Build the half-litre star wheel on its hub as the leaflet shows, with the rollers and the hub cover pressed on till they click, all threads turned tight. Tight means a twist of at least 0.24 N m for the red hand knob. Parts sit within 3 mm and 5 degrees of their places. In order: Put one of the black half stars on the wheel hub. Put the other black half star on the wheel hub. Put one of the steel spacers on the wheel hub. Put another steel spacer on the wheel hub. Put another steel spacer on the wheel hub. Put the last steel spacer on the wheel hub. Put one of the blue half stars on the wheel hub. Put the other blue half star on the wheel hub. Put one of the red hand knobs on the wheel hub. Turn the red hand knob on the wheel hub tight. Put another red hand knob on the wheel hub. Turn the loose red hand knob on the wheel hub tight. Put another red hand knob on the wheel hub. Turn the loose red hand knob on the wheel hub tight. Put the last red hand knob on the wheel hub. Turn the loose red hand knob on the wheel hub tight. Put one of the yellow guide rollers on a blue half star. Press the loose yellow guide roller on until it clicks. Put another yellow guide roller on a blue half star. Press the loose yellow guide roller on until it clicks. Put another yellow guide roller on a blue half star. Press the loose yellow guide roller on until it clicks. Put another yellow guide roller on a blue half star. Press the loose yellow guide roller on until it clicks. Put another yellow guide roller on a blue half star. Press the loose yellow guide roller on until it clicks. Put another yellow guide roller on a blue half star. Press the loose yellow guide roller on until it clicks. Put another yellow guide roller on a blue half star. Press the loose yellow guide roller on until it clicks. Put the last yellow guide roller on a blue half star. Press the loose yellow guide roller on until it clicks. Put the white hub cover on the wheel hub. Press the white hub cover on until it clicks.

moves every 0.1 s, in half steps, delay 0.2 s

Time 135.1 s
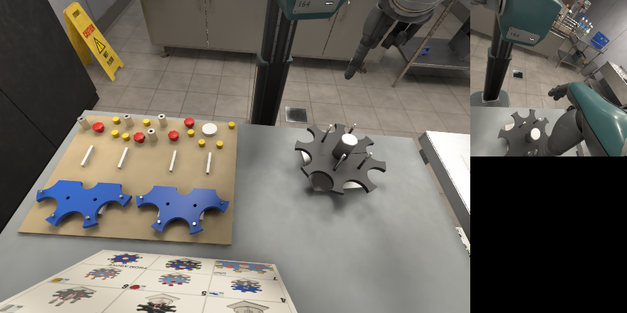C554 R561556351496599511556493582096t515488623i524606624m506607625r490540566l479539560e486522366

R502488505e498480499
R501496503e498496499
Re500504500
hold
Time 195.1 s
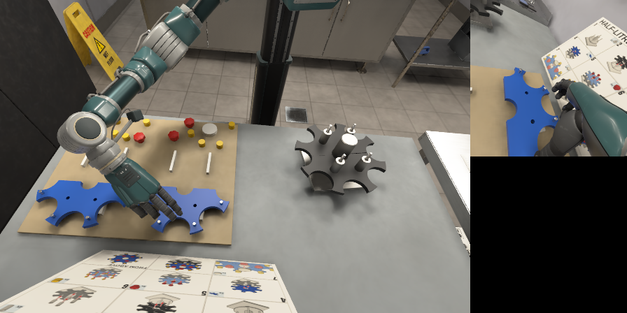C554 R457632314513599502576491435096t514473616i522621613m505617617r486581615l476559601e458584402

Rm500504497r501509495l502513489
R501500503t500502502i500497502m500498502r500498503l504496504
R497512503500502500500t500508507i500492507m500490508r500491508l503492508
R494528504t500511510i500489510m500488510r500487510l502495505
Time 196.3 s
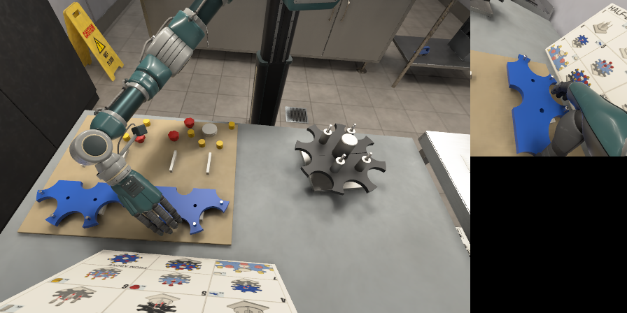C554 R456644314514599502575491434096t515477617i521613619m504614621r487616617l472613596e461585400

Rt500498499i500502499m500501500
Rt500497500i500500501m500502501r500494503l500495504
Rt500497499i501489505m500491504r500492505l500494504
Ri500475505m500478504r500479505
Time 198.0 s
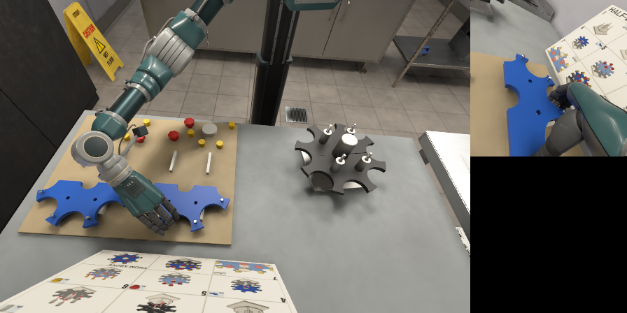C554 R457643314514599502575490435096t523475617i521591625m503586626r485591624l471607600e462585399

R503460503
R506458502
R504462501
R501470503
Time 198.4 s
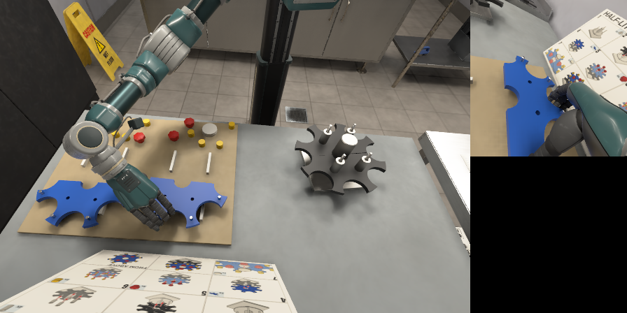C554 R455637314513599502575491434096t526475616i521591626m502585626r485590624l471607600e459585402

hold
R503492503
hold
hold
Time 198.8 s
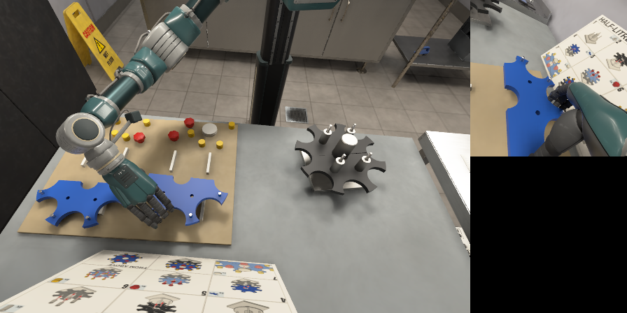C554 R456633314513599502575491434096t526475616i521591626m502585626r485590624l471607600e458584402

R510484506
R522470509
R554458515500498500500
R587456519501496498500
R614456522499496497500
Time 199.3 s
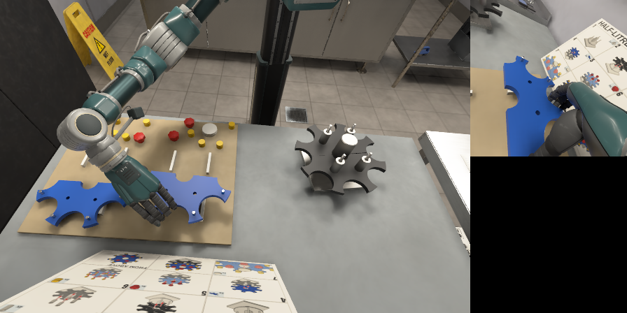C554 R459629314513599502575492435096t526475616i521591626m502585626r485590624l471607600e457584404

R624458522499496497500
R630460524499494497500
R630462524499494497500
R630464524499494497500
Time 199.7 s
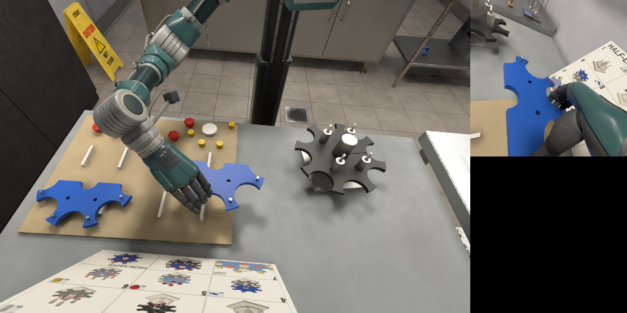C554 R482621318514599502577491437096t526475616i521591626m502585626r485590624l471607600e457589410

R632466525500494496500
R630466524500494496500
R630466524499494497500
R630466524499494497500
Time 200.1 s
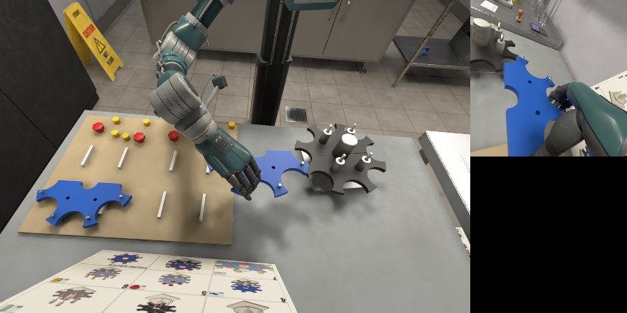C554 R509614323515599502580489440096t526475616i521591626m502585626r485590624l471607600e462593410

R632468525499494497500
R632470525499494497500
R632472525499494497500
R632476525499494497500
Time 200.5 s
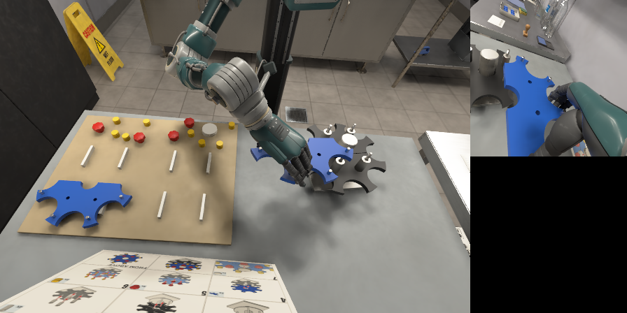C554 R536608328516599502582488444096t526475616i521591626m502585626r485590624l471607600e470596403

R629484526499494497500
R611500523e571518478
R585516518499496497500
R550528510
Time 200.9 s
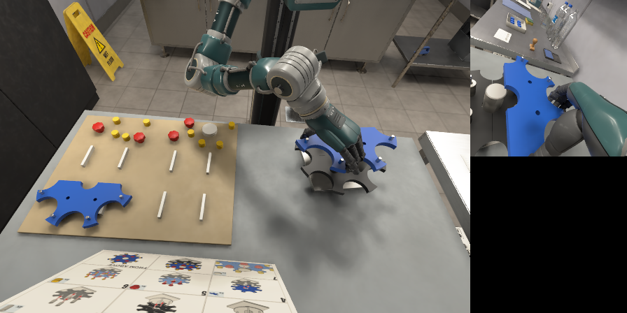C554 R563605332517599502584487447096t526475616i521591626m502585626r485590624l471607600e484599395

R519532505
R503522503
hold
hold
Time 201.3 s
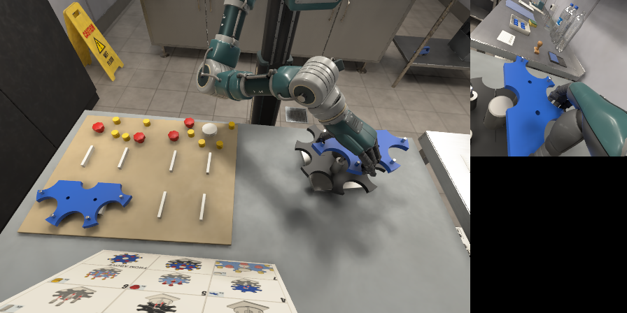C554 R572611334517598502585486448096t526475616i521591626m502585626r485590624l471607600e492602395

R503506503501500498500
R501514503
R499516502
R501510503
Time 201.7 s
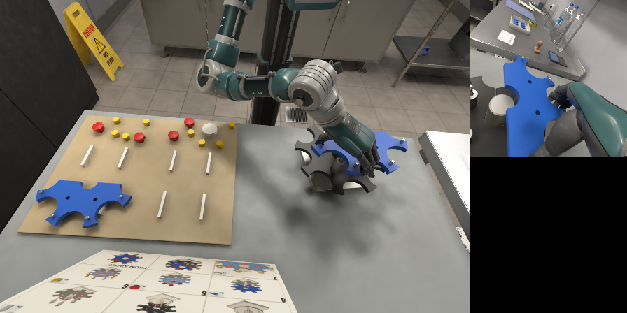C554 R572612334518598502584486448096t526475616i521591626m502585626r485590624l471607600e492603396

R501508503
R501508503
R502510501
R501510503
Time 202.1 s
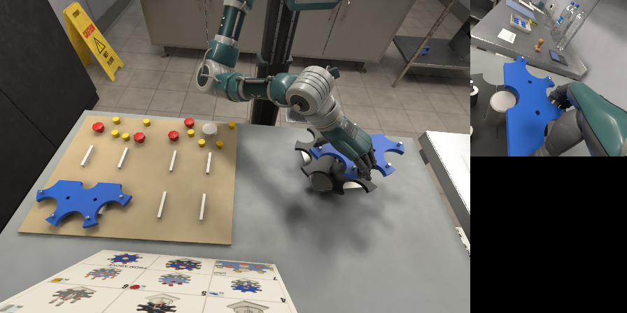C554 R572615334518598502584485448096t526475616i521591626m502585626r485590624l471607600e491604397

R503510503
R501510503
R501510503
R501508503
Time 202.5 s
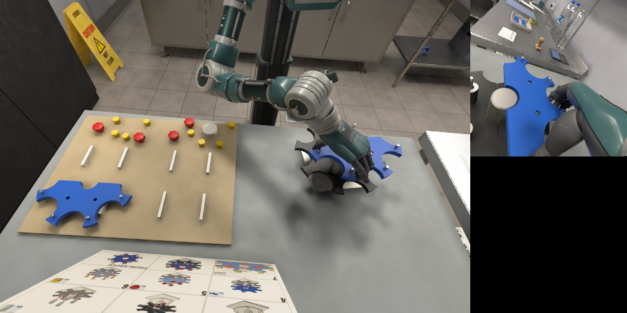C554 R572618334518598502584485448096t526475616i521591626m502585626r485590624l471607600e491605399

R503506503
R503506503
hold
R501500503
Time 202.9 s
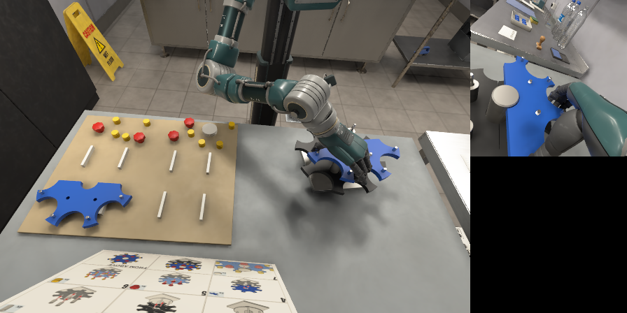C554 R572619334518598502584485448096t526475616i521591626m502585626r485590624l471607600e491605399

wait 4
R502500501
hold
hold
R501498503
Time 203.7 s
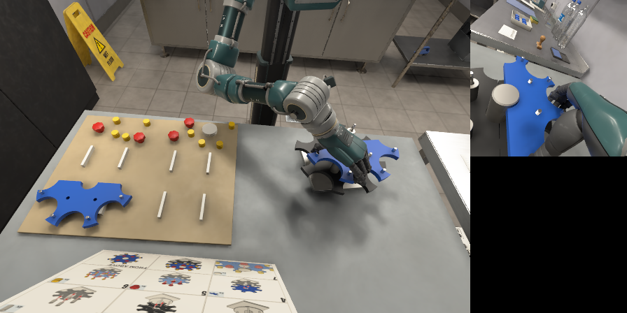C554 R572620334518598502584485448096t526475616i521591626m502585626r485590624l471607600e491605399

hold
hold
R501500503
R501504503
R501506503
R501506503
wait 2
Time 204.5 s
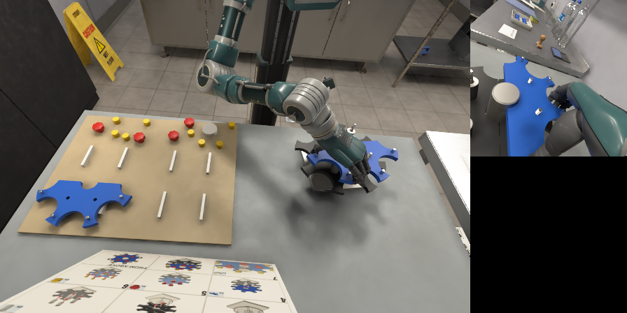C554 R572621334518598502584485448096t526475616i521591626m502585626r485590624l471607600e491605400

Rt495507503i504487500m500490498r499488500
Rt499500500i500499500m500499500r500499500
R503500503t497499500i500501500m500501500r500501500l500501499
Rt500498498i501501500m500501500r499501500l500502499
Rt501498498i501501501m500501500r499501500l500503498
R502496501t500498498i501502501m500502500r499502501l500503498
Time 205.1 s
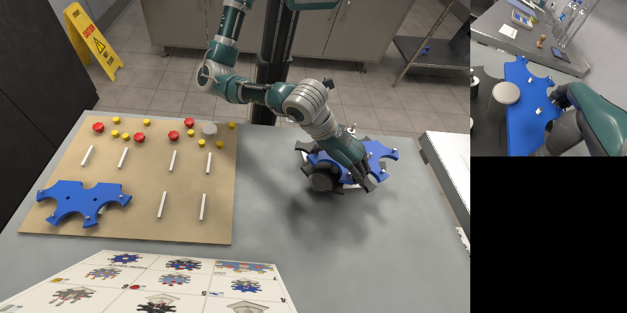C554 R572621334518598502585485449096t526473616i520593625m503587627r486592624l471607600e491605400

R501484503t493494495i501512499m500512499r499514498l500507494
R499470502t492492491i501524492m501520499r501520495l500509492
R489462502500506500500t490495492i500518492m501521495r502520492l500506495
R470462499500510500500t494500499i500508495m501516494r502510495l501501499
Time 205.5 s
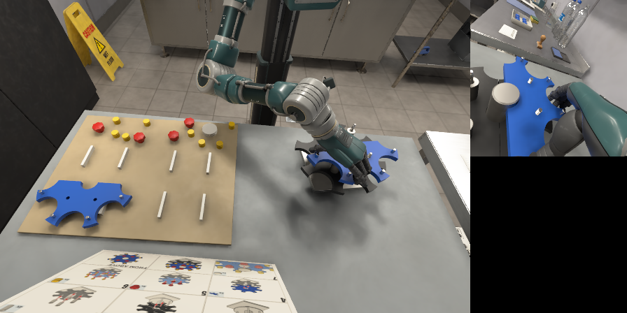C554 R572620334518598502584485448096t525469612i521598626m502592627r485597624l471611597e491605399

R439474496500520500500t497504504i500503497l501498502
R409490491500530500500t499504505i500504497l501496503e450500534
R383502487501540503500t499504504i500504497l500496503e439502552
R370508487501544503500t499504503i500504497
